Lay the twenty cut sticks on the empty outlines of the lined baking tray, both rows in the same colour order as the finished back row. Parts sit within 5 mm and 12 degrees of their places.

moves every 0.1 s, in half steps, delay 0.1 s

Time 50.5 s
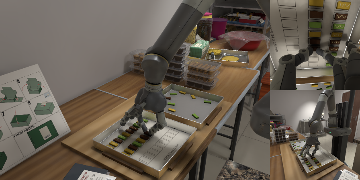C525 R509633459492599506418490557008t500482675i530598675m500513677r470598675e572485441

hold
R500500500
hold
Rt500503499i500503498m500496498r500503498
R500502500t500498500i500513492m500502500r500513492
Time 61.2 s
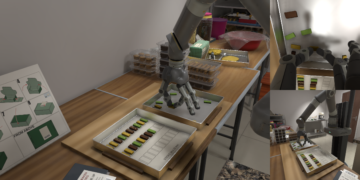C525 R539629506499600501584501445008t500483675i530603673m500514677r470603673e563492438

hold
R501496498500498500500i500496502
R497486497500486500500r500498500
R494474493499470497500
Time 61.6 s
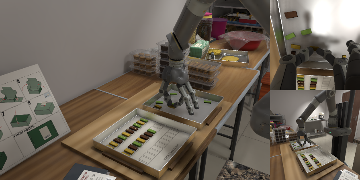C525 R539629506499600501584501446007t500483675i530599675m500514677r470599675e564492438

R491460485499446497500i500498501r500497501
R487454479499424497500
R483468470499412497500
R475486463500406496500
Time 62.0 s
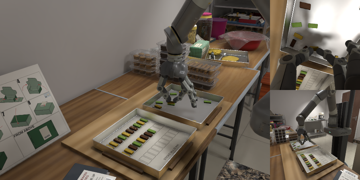C525 R537621503501600500598500482007t500483675i530597676m500514677r470596675e571486438

R472498459500404496500
R471500457502406496500
R473500457501406498500
R472500455501406498500
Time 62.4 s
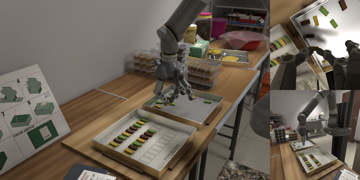C525 R532620495503600502585496552007t500483675i530596676m500514677r470596676e575482438

R473500457503406499500
R474500455503406499500
R473498453503406499500
R472500455503406499500
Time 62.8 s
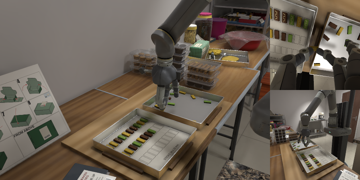C525 R526620485502600506529494596007t500483675i530596676m500514677r470596676e579480438

R476500456502406501500
R477504459502406501500
R481516465503408503500
R484530471501416503500
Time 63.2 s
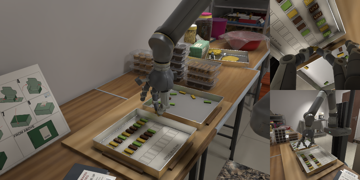C525 R520620475497600508458492590007t500483675i530596676m500514677r470596676e582478440

R491542481502436501500
R496548489501460503500
R498540495499482502500
R500526500
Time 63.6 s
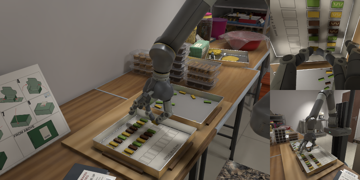C525 R517628470492599507420490559007t500483675i530596676m500514677r470596676e578481444

R500516500500500500500
R500512500
hold
hold
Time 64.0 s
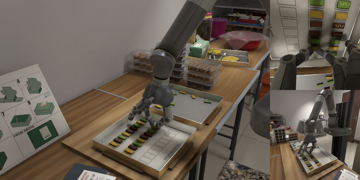C525 R517633470492599506418490557007t500483675i530596676m500514677r470596676e575483445

hold
hold
R502502501t500503498i500502499m500496498r500502499
Rt500498500i500513492m500501500r500513493
R500494500t500493501i500517490m500507501r500517491
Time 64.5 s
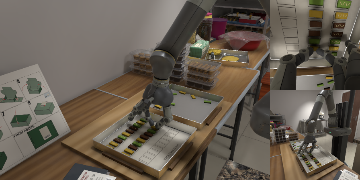C525 R517633470492599506419490557007t500483675i530597676m500514677r470596676e575483446

R502484501t500491501i500522485m500509501r500521487
R513460510500498500500i500516489r500517488
R531442525498496499500i500512490r500512491
R555442549498494499500r500507494
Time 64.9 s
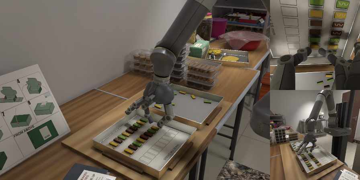C525 R518629471492599506418490557022t500476676i530618662m500522678r470618663e579481445

R579458568497490497500
R593476581498484495500i500505496
R600492586498482495500i500505496
R601500589496482494500
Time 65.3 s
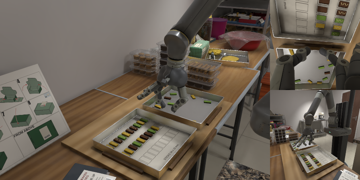C525 R534619485493600504414492550025t500475676i530620661m500523678r470623658e593474451

R602502589497480492500
R603500588499480493500
R601500587499480493500
R601504587499482493500
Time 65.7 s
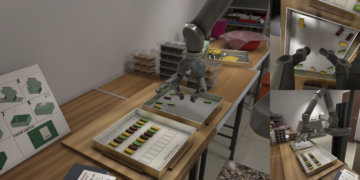C525 R557619504496600501407496537025t500475676i530624657m500523678r470624658e602472460

R600512586498484495500
R584526572500488496500
R565536555502492496500
R536534532502494496500
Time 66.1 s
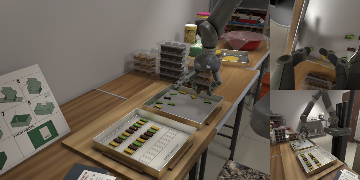C525 R578622522500600499403500525025t500475676i530625657m500523678r470624658e607474470

R516524514
hold
R500502500
hold
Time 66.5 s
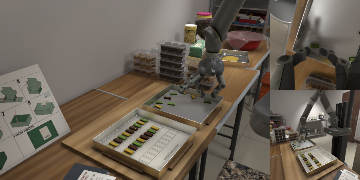C525 R583628526501600499403501522025t500475676i530625657m500523678r470624658e606477475

R500500500
R500502500t500505500m500496500
R500518500m500495500
R499534497500498500500t500505500
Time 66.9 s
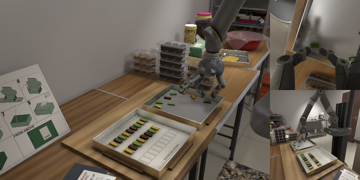C525 R583628526501600500403501523022t500476676i530625657m500522678r470624658e606477475

R500532500t500505500m500495500r500501499
R500520500t500501500m500499500
Rt500504499i500498501m500494498r500499500
Rt500506498i500494506m500491497r500495504
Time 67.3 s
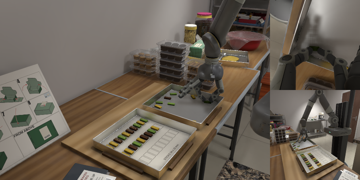C525 R583634526501600500402501522013t500481676i530625657m500517678r470623658e603480479

Ri500493506r500492507
R501502498i500492506r500492506
Ri500492506r500494504
Ri500492506r500495503
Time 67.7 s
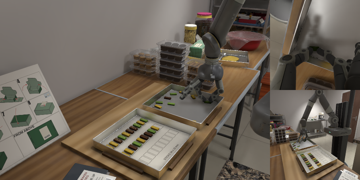C525 R583634526501600500402501522010t500482675i530616664m500515677r470613667e603480479

R500498500i500492505r500494504
R500490500i500492505r500493504
R500478500i500492505r500493504
R498472499i500492505
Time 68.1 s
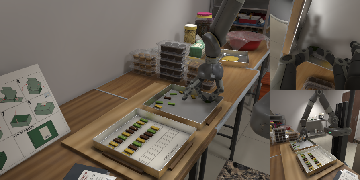C525 R583632526501600500402501522008t500483675i530607670m500514677r470605672e604480479

R498480499i500492504r500495502
hold
Rr500495502
Ri500496501r500495502
R500498500
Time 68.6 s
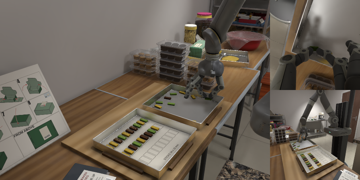C525 R583629526501600500402501522008t500483675i530597675m500514677r470598675e605478476

R497488497
R491472491499502502500
R468452473501506503500
R442440452501508503500
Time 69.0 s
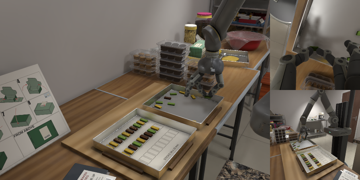C525 R581625525500600500403500523008t500483675i530594676m500514677r470595676e606476474

R419452431500512504500
R404472420501516507500
R397490417502520510500
R396498414504522511500
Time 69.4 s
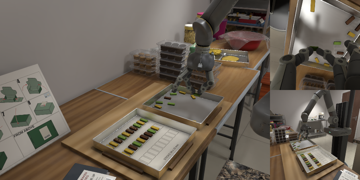C525 R562616509496600502406496533008t500483675i530594676m500514677r470595676e607471461

R397500412504522511500
R397500412504522511500
R397506412502522510500e458508462
R400512416502518510500
